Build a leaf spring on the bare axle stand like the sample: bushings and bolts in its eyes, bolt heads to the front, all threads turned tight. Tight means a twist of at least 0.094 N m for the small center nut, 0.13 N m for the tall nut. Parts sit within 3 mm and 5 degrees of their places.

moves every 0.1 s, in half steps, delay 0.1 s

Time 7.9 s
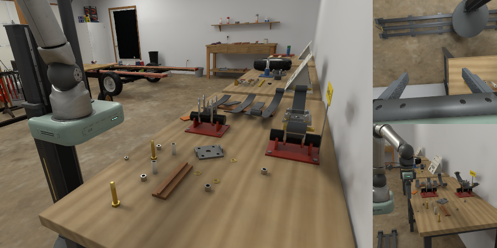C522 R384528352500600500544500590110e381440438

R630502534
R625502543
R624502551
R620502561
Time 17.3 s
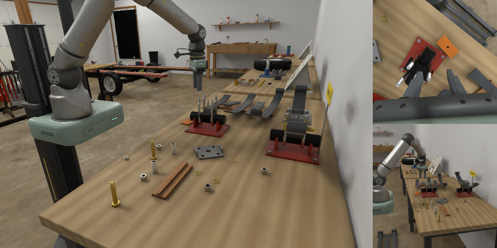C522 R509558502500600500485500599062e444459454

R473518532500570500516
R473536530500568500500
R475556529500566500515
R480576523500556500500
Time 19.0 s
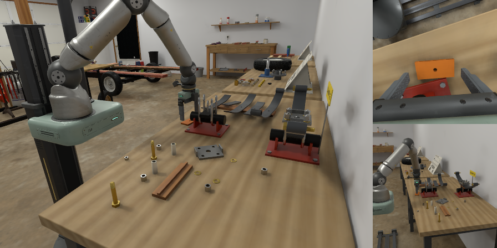C522 R500597512500600501563500578106e456471473

R500528502
R500516498
hold
R500500500
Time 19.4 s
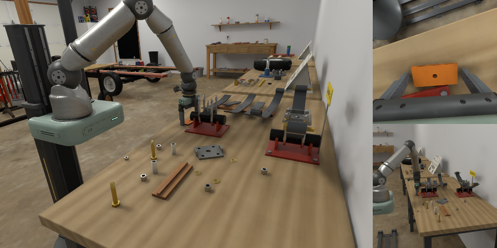C522 R500602513499600501563500578106e458473474

R500500500500500500460
R500500500500500500460
R500500500500500500460
R500500500500500500490
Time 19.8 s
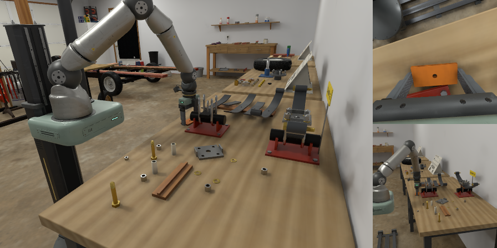C522 R500602513500600501563500578089e458473474

R500500500500500500490
R500500500500500500490
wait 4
R500480500
R500454500
R500424500
R500402500
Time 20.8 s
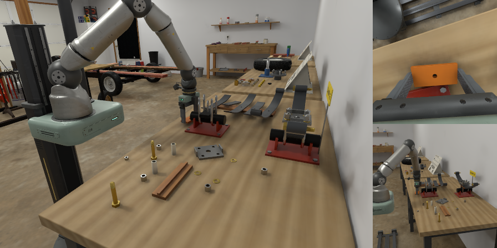C522 R500595513500600501563500578089e453468472

R502388498
R507384493500498500500
R520394475500492500500
R535408455500488502500e475480462
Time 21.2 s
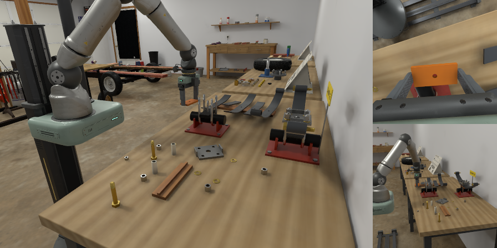C522 R502571511500600501562499579089e442457467

R555434433500484502500e497498455
R567460421500480500500e512512457
R566480423500480500500e520520461
R555492433500484500500
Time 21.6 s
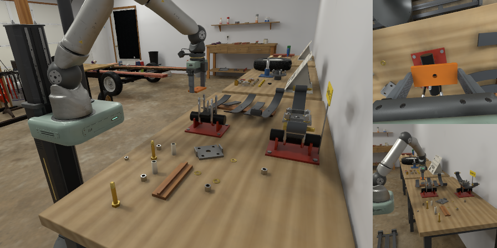C522 R514558497499600501551500586089e443459458

R535508457498490500500
R517520478
R507516493500498498500
hold
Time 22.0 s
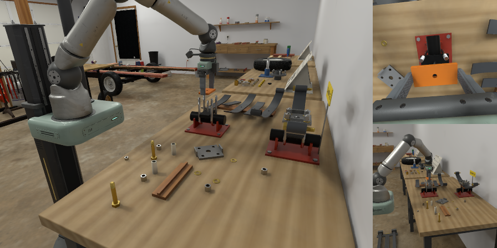C522 R520559489499600500545500589089e446461455

R500500500
hold
hold
hold
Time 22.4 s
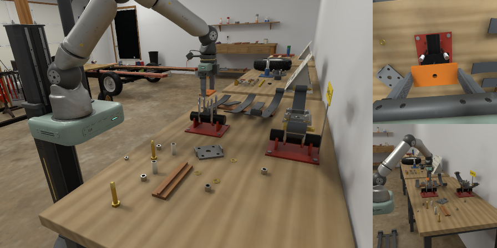C522 R521560488500600501545500590089e446462455

R500516500
R500530500498500500500
R500536502
R498536500
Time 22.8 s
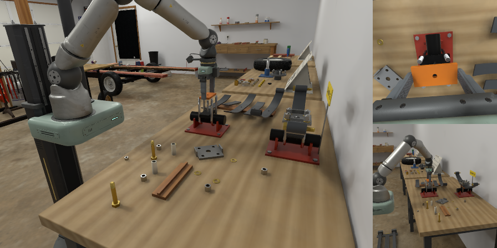C522 R521565489500600500544500590089e448463456

R498538500
R500540500
R500542500
R500542500
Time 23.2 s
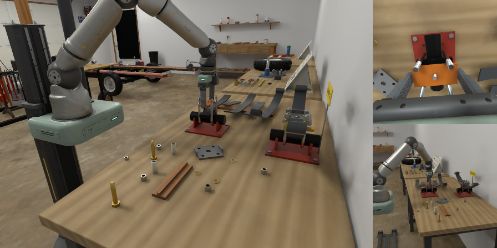C522 R520574488500600500544500590089e452467456

R500538500
R500530500
R500516500
hold
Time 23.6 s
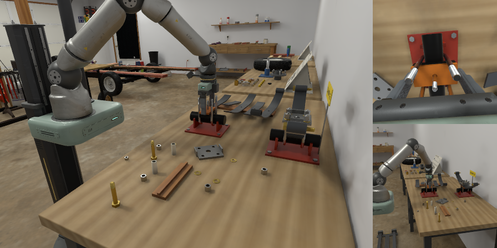C522 R520581488500600500545500590089e454469456

R500500500
hold
R500500500500500500515
hold
hold
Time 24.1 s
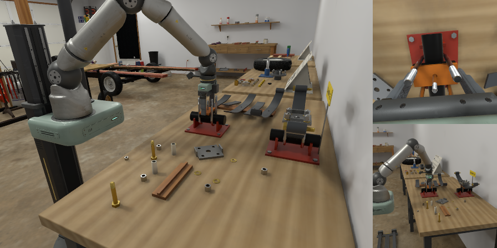C522 R520581488500600500545500590104e454469456

hold
R500496500
R500476498
R498450498500498500497e481480489
R497416495500490502500
